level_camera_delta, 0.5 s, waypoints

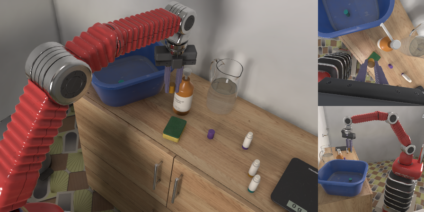R 89 736 828, 1 100 1, 99 -1 12, 24. Camera 931, 4 71 71, 100 -6 0

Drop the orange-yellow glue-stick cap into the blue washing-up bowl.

R406485584500500502476
